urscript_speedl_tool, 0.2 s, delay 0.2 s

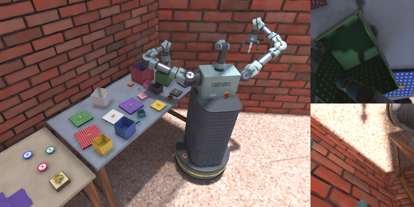R 857 810 1728, 0 100 0, -100 0 -9, 142, tips 0 -82 147, 71 41 147, -71 41 147. L 91 985 1693, 0 100 0, 42 0 91, 93, tips 0 -33 130, 53 -32 154, -59 -34 153. Base. Camera 1936, 0 64 77, 100 1 0

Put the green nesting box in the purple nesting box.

speedl(in_tool([0.000, 0.000, 0.000, 0.00, 0.00, 0.00]), a=5) # right
rq_move(0) # right
set_thumb([0.000, 0.000, 0.000]) # right
set_index([0.000, 0.000, 0.000]) # right
set_middle([0.000, 0.000, 0.000]) # right
speedl(in_tool([0.001, -0.002, -0.221, 0.00, 0.00, 0.00]), a=5) # left
rq_move(49) # left
set_thumb([0.000, 0.000, 0.000]) # left
set_index([0.000, 0.000, 0.000]) # left
set_middle([0.000, 0.000, 0.000]) # left
set_base([0.000, 0.000, 0.00])
